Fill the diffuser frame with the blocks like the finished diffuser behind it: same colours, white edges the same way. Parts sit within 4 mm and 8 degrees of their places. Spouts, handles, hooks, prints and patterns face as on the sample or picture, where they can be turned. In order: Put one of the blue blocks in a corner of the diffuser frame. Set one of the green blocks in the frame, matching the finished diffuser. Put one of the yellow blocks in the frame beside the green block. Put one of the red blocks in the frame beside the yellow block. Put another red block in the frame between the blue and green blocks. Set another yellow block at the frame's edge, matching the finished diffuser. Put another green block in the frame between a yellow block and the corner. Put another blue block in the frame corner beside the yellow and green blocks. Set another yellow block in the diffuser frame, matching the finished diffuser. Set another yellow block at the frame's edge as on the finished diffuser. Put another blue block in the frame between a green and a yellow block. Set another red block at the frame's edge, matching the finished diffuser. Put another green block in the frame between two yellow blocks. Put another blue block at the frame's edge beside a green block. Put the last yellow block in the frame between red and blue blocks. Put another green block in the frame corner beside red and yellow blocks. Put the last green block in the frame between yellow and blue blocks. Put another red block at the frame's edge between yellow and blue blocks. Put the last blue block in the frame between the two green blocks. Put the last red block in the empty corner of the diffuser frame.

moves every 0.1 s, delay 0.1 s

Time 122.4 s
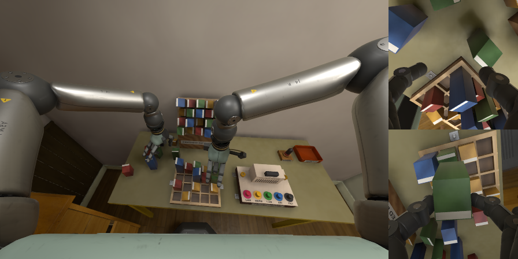C549 R522633313502600500479500402034t500473644i523586642m500524646r477580644e586528311 L457653348500600499580500561060t500540644i523397629m500462646r477398629e404544310

R482514483500491500500 L486501529500518500500
R489523489500495500500 L486501529500518500500
R496533494500498500500 L486500530501518500500
R499539498 L486501529501518501500e516509507
R501540499e497535506 L486501529501518501500e516512507
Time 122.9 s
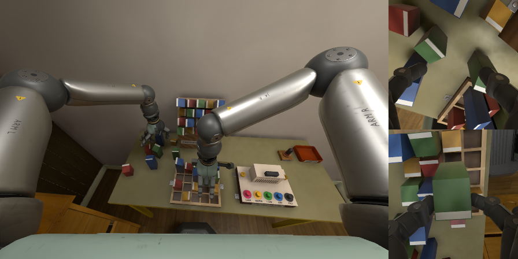C549 R513644305503600500493500400034t500473644i523586642m500524646r477580644e573536317 L449654365501600499595499530060t500540644i523397629m500462646r477398629e410544313

R501537499 L486503528500518500500e516516508
R501531499 L487505525500516500500
R500523498 L491508519501512500500
R501515498 L495509512501508500500
R501506499 L497507504500504500500
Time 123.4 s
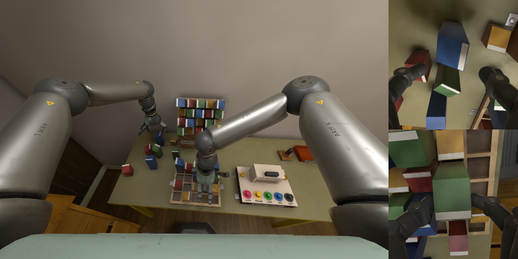C549 R513663304503600500493500400034t500473644i523586642m500524646r477580644e570551318 L442657379501600499600499500060t500540644i523397629m500462646r477398629e418550316

L499502500
hold
R500499499
hold
hold
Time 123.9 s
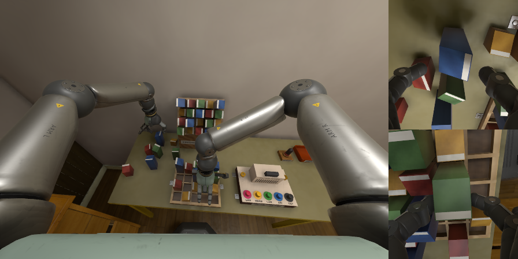C549 R513665304503600500493500400034t500473644i523586642m500524646r477580644e570553319 L441659381501600499600499497060t500540644i523397629m500462646r477398629e420552317

R501499499 L501499499
R502500499
L501499498
hold
L501499498
hold
L501501498t500498501m500502501
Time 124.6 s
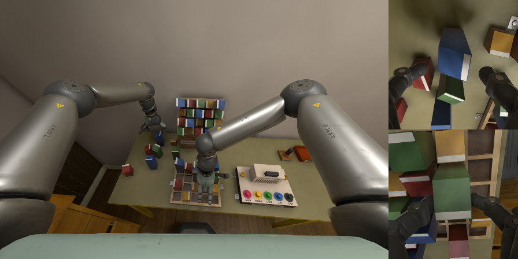C549 R513665304503600500493500400034t500473644i523586642m500524646r477580644e570553319 L441659381501600499600499497060t500540644i523397629m500462646r477398629e420552317

L501510498t500495501m500505501
L500520498501501501500t500491500m500509500
R500499499500499500500 L500521498t500489500m500511500
L500516499t500489500m500511500
L500508499t500494499i500501501m500509498r500501501
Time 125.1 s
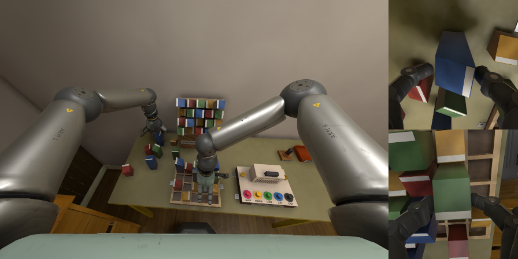C549 R513665304503600500494500400034t500473644i523586642m500524646r477580644e570553318 L441667381500600499600500496043t500532645i523397629m500471647r477398629e422557317

R500500498499500500500 L500504498t500499500i500501500m500501500r500499500
R499502498 Lt500494499m500509498r500501501
R500505499 Lt500484496i500503503m500522493r500505504
R501506499 L501496498t500476492i500504503m500534486r500507506
R500506499 L501492498t500476491i500506504m500534485r500507505
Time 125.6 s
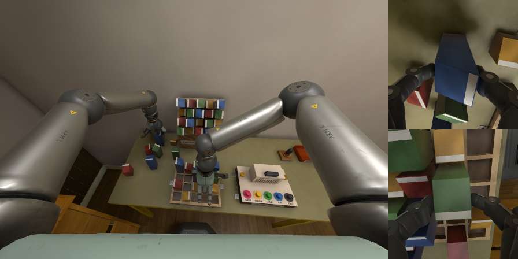C549 R513667304503600499494499400034t500473644i523586642m500524646r477580644e570554319 L441669381500600500600500496035t500528645i523402633m500475646r477402633e423559317

R500505499 L500485499t500476491i500507505m500535485r500505504
R500504499 L500479499i500507505r500504503
L500477498i500507504
R501501498 L500480498i500507504
L501487498i500507504r500501501
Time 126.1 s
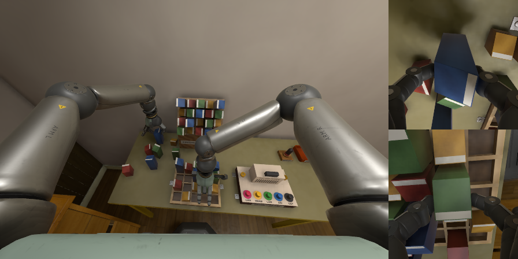C549 R513670304503600499494499400034t500473644i523586642m500524646r477580644e569556319 L441660381500600500600500496034t500527645i523412640m500475646r477410639e420553317

Li500507504
Li500507504
L500499499
Rt500518494m500474490r500499500
Rt500506499m500491498
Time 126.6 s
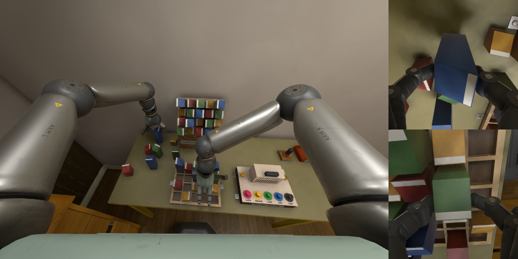C549 R513670304503600499494499400034t500473644i523586642m500524646r477580644e570556319 L441658381500600500600500496034t500527645i523420645m500475646r477411640e420552316

Rt500499500m500500501r500501500
R500499499500501500500m500501500r500501500
Rt500499500
Rt500499500m500500499
R501499499t500497500m500502500
R501498499t500493500i500505496m500507500r500507496
R501495499t500489500i500509494m500512500r500512493
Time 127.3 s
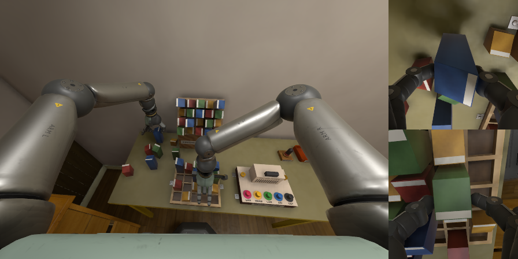C549 R513670304503600499493499400041t500469645i523586642m500528646r477580644e570556319 L441658381500600500600500496034t500527645i523421645m500475646r477411640e420552317

R500491499t500491500i500510493m500510500r500517489
R500486499i500511492m500506500r500515489 L501497498
R502475499t500498500i500506495r500510492 L502490497
R504466501501502500500r500507494 L503480495
R507470504501507500500i500504496e514477497 L508466490
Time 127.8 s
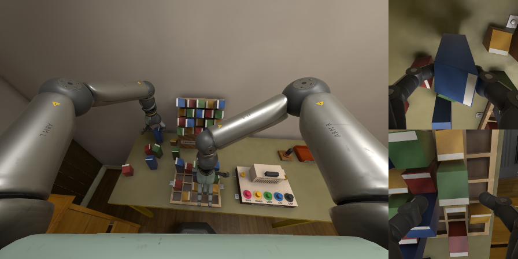C549 R513661304503600499492500400060t500460645i523599633m500538646r477599632e571551318 L442656381500600500600500496034t500527645i523421645m500475646r477411640e419550316

R510480506500512500500e514486496 L513457483
R513489509500516500500i500503497e518494496 L518455476
R515494511500518501500e521498495 L522458471
R514497511500517501500e519500495 L527470466
R515498511500518500500e517501495 L532478461
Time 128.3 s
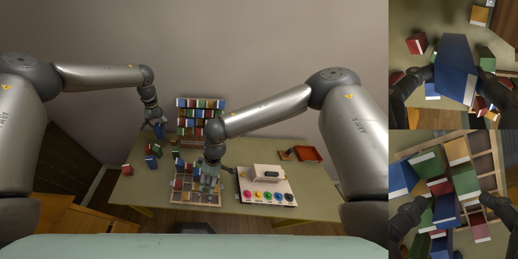C549 R519653310502600499467500406060t500461645i523602629m500538646r477602629e580544316 L450635370500600500600500496034t500527645i523421645m500475646r477411640e412536312

R515499511500518500500e517502495 L533483458499501500500
R515498511500518500500e517501495 L534484457
R514499510501517500500e516501495 L533487458
R514499510501517500500e514502495 L534488458
R514499510500518500500e514502495 L534491457499501500500
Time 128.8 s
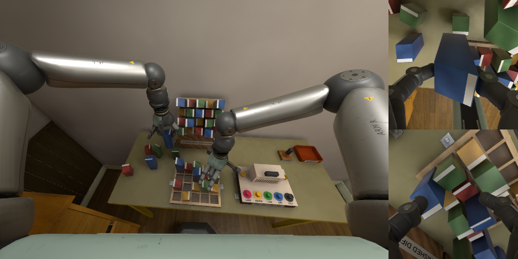C549 R527652316501600499437500422060t500461645i523602629m500538646r477602629e589544313 L468626347499600500600501495034t500527645i523421645m500475646r477411640e409529310

R514499510500518500500e514501494 L534494458e519487503
R514499511501517500500 L534498457e523488503
R515498511501518500500 L535498456500501500500
R514498510501518500500 L534499456
R514499511501518500500 L534499455
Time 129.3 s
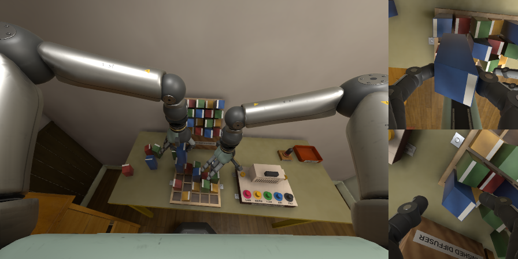C549 R535652323501600499414500448060t500460645i523602629m500538646r477602629e597545310 L487625324499600500600501494034t500527645i523421645m500475646r477411640e419524311

R514498511501518500500 L534500456
R514498511500517500500 L534503457499501500500
R514499511500517500500 L533508458
R513499510501518500500 L532514459e542509504
R512498509501516500500 L526522466
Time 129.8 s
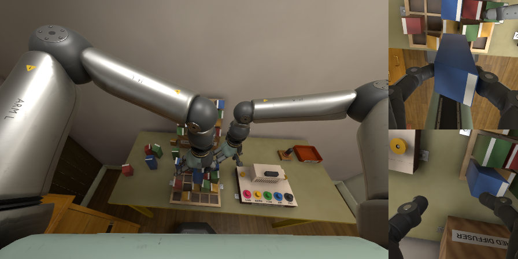C549 R543651329500600500402500480060t500460645i523602629m500538646r477602629e603546307 L506628301498600500600502493034t500527645i523421645m500475646r477411640e438526315

R510498508500514500500 L519530474
R507499506500510500500 L510541485
R503499504500506499500 L503550494
R500499501500503499500 L499549499e505541506
Re499497501 L498545499
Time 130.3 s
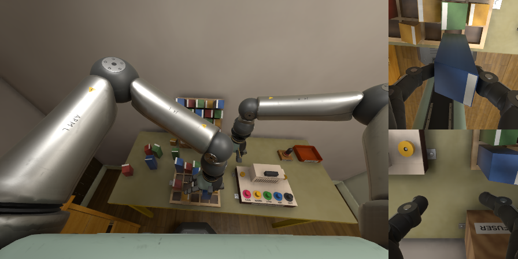C549 R547651333500600500400500500060t500460645i523602629m500538646r477602629e606547305 L513649292498600500600502492034t500527645i523421645m500475646r477411640e454539317

L498531499
L499519498
L500508498
hold
hold
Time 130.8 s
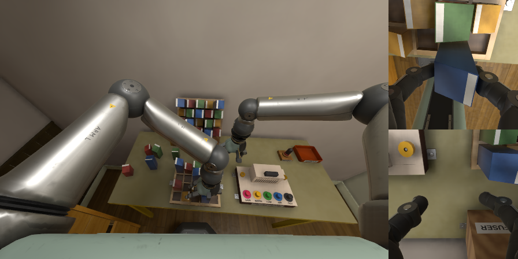C549 R547652333501600500400501501060t500460645i523602629m500538646r477602629e606547305 L513663292499600500600501492034t500527645i523421645m500475646r477411640e457552318

L498499500
hold
hold
R499499499 L498498499
R498499499
hold
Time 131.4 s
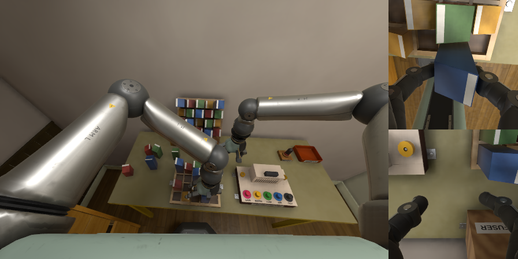C549 R547652333501600500400501501060t500460645i523602629m500538646r477602629e606547305 L513663292499600500600501492034t500527645i523421645m500475646r477411640e457552318

hold
hold
L499500499
L498502500
L498506499
L499509499
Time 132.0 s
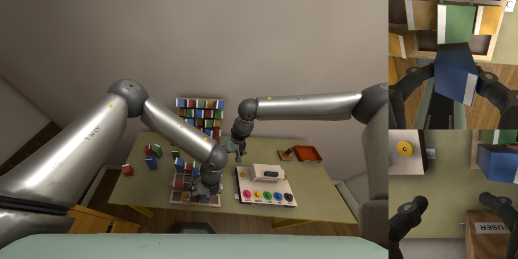C549 R547652333501600500400501501060t500460645i523602629m500538646r477602629e606547305 L513663292499600500600501492034t500527645i523421645m500475646r477411640e456553318

L500508499
L500506499
L499504499
hold
L499500499501500500500
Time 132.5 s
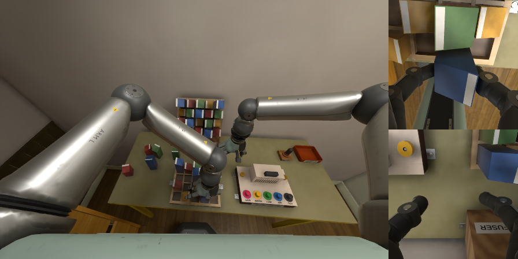C549 R547652333501600500400501501060t500460645i523602629m500538646r477602629e606547305 L513667292499600500600501492034t500527645i523421645m500475646r477411640e457556318

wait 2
Lt500482494m500527490
Lt500494499m500510498
Lt500501500m500500501
Lm500499500
Lt500501500
L499499499m500500499
L499498499t500503500m500498500
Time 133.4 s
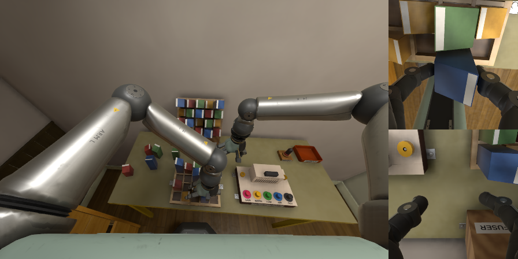C549 R547652333501600500400501501060t500460645i523602629m500538646r477602629e606547305 L513667292499600500600501492038t500529645i523421645m500473647r477411640e458556318

L499495499t500507500i500492496m500493500r500495497
L499490499t500512500i500486492m500489500r500493495
L498483499t500509500i500486492
L498469499i500488492m500494500
L495457499i500491493r500496496
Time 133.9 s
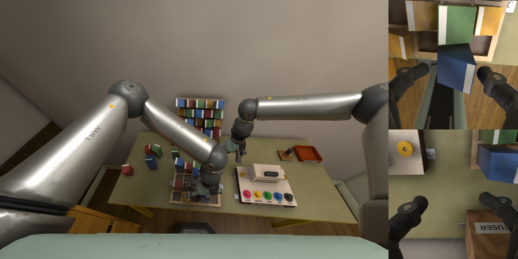C549 R547652333501600500400501501060t500460645i523602629m500538646r477602629e606547305 L513661292499600500600501492057t500538645i523408638m500463647r477406636e457553318

L484462499i500492493r500496496
L470473502i500493494
L458486505r500495496
L449495508i500496496
L448500511i500497497
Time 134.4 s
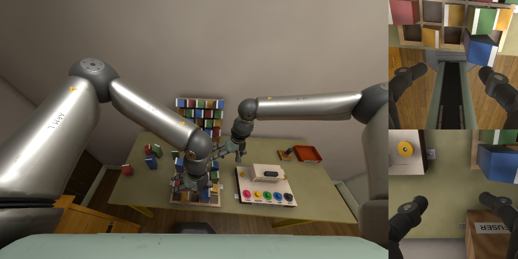C549 R547652333501600500400501501060t500460645i523602629m500538646r477602629e605547306 L498647294499600501600501492060t500540645i523399631m500462647r477404635e442540319

L453500514500498500500r500496497
L464500512501492500500i500496496r500496496e461496491
L475500510501487500500
L485499507502485500500
L490499505502482501500
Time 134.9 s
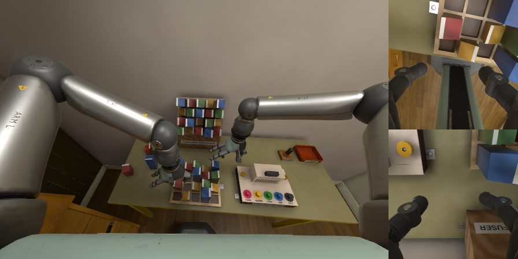C549 R547651333501600500400501501060t500460645i523602629m500538646r477602629e606546305 L478646301500600501600500506060t500540645i523400632m500462647r477398630e418538315

L493500504502481501500
L494500504502481501500
L493500503502481501500
L493500503502482501500
L494500503502482501500
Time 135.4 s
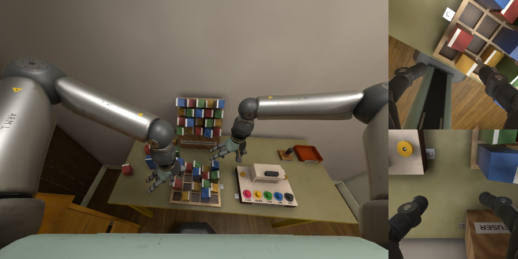C549 R547651333501600500400501501060t500460645i523602629m500538646r477602629e606546305 L474646303497600505591501541060t500540645i523400632m500462647r477397629e414539314

L494499504502481501500
L494499504502481501500e501498500
L494499504502482501500
L494500504502482502500
L494500503501482502500
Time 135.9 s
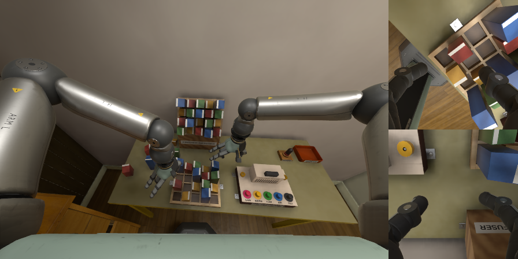C549 R547651333501600500400501501060t500460645i523602629m500538646r477602629e606547305 L471647306493600507571500570060t500540645i523400632m500462647r477397629e414539314

L495499504501482502500
L494499505502481502500
L495500504501482502500e503496501
L495500504501482502500e508487500
L495499505501482502500e507489500
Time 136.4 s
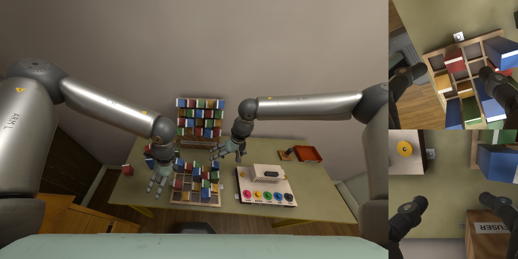C549 R547651333501600500400501501060t500460645i523602629m500538646r477602629e606547305 L468647309487599505542501591060t500540645i523400632m500462647r477397629e415539314

L495499505501482502500e502497500
L495499505501481502500e500501500
L494500505500481502500
L495499506500481502500
L495500505500482502500
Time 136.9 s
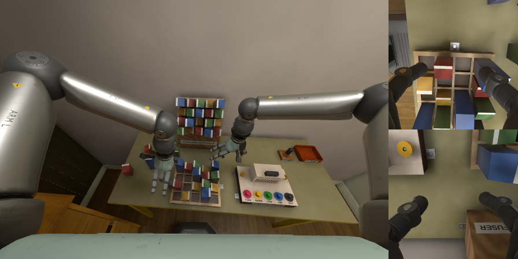C549 R547651333501600500400501501060t500460645i523602629m500538646r477602629e606546305 L465646312482598501507500600060t500540645i523400632m500462647r477397629e417536314

L496500505500482502500e505492500
L496499506500481502500e507489500
L496499506500481502500e503495500
L495500505499482502500e499502500
L495500506499482502500e498507501
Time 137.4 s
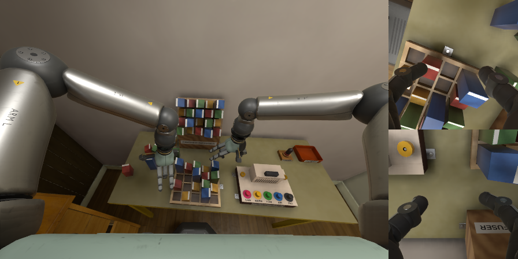C549 R547651333501600500400501501060t500460645i523602629m500538646r477602629e606546305 L463646316479598494472500596060t500540645i523400632m500462647r477397629e418534314

L495499507500482502500e497506501
L495499506499481502500e498504500
L496500505499483502500
L497499503500490501500
L499499501
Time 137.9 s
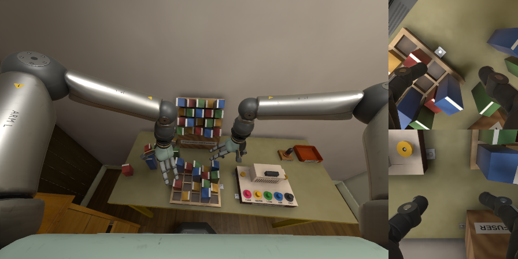C549 R547651333501600500400501501060t500460645i523602629m500538646r477602629e606546305 L461646319479597485442500581060t500540645i523400632m500462647r477397629e417536314

L499500499500500500500
hold
hold
L500499499
L501499499
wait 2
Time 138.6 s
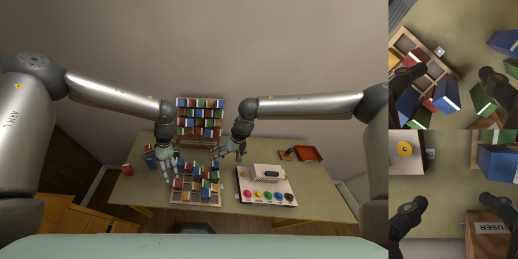C549 R547651333501600500400501501060t500460645i523602629m500538646r477602629e606546305 L461646320479597485441500581060t500540645i523400632m500462647r477397629e416536314

hold
L498500500500497500500
L497500503500493501500
L494501506499488501500
L492502508499485501500
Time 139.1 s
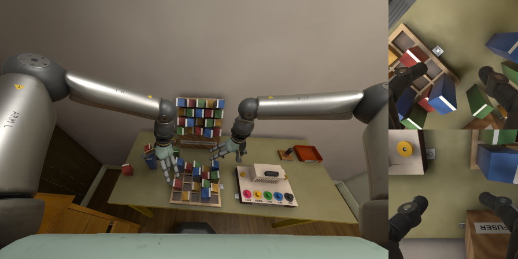C549 R547651333501600500400501501060t500460645i523602629m500538646r477602629e606546305 L460646321479596483436499577060t500540645i523400632m500462647r477397629e416537314

L491502510499482501500
L491502510498482501500
L491503510498482501500
L492503510499482502500
L492502510499481501500
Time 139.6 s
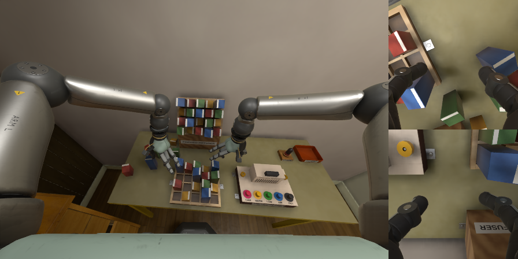C549 R547651333501600500400501501060t500460645i523602629m500538646r477602629e606546305 L455648326484595474414500551060t500540645i523400632m500462647r477397629e412540313

L492502509498481501500
L492502510498482501500
L494502510498482500500e500500500
L494503510498482500500e503496501
L494502510498482501500
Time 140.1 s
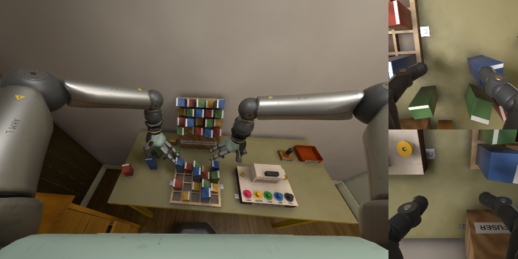C549 R547651333501600500400501501060t500460645i523602629m500538646r477602629e606546305 L452650332494594466401500517060t500540645i523400632m500462647r477397629e409543313

L494502509498482500500
L494503509499481500500
L494503509499481500500
L495502509498482500500
L496502509498482499500
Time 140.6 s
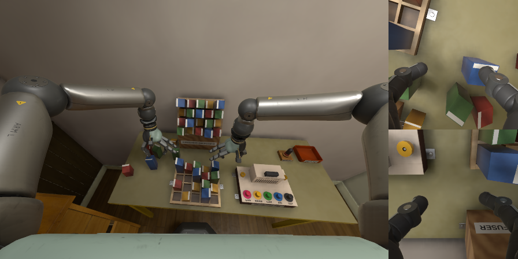C549 R547651333501600500400501501060t500460645i523602629m500538646r477602629e606547305 L449652338506593463402499482060t500540645i523400632m500462647r477397629e406547312

L497502510498482499500
L496502509498482499500
L496502509499482499500
L497502509499482499500
L498503508498481499500
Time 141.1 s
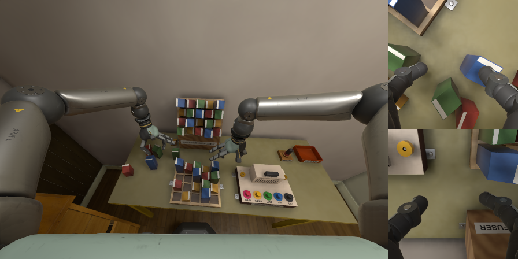C549 R547651333501600500400501501060t500460645i523602629m500538646r477602629e606547305 L448654344520591464414499449060t500540645i523400632m500462647r477397629e402552310

L498502509499481499500
L498502509499482499500
L498502508499482499500e492507496
L499502508499482498500e491508495
L500501509499481498500e491508494
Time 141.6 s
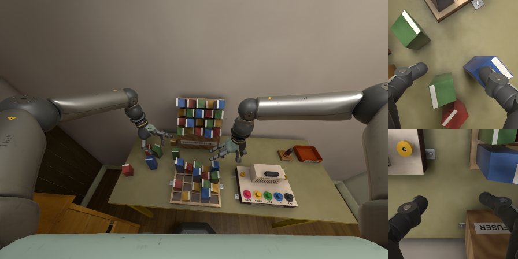C549 R547651333501600500400501501060t500460645i523602629m500538646r477602629e606546305 L447655350534590471437499422060t500540645i523400632m500462647r477397629e397557307

L500502509499482498500e492511493
L500503509500482498500e490514493
L501503510500481498500
L503503512500483498500
L505504515500485498500
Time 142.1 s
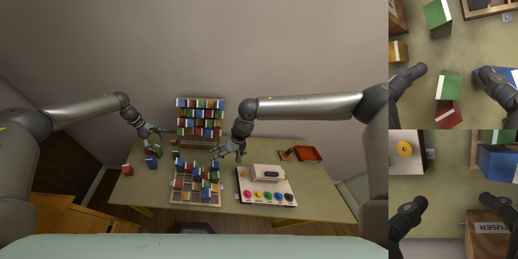C549 R547651333501600500400501501060t500460645i523602629m500538646r477602629e606547305 L448657356545588484468499405060t500540645i523400632m500462647r477397629e390563302

L510507525500489499500
L515512534500493499500
L522519537500497500500
L525526535e568515528
L525530530e575519523
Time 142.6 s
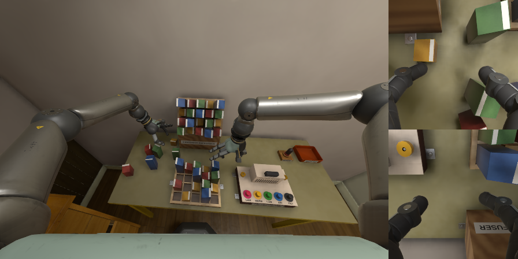C549 R547651333501600500400501501060t500460645i523602629m500538646r477602629e607547305 L456665373549587490482499402060t500540645i523400632m500462647r477397629e403569309

L521529523501499500500e572525513
L514521514e553524503
L506512506
L501506500
L500502498
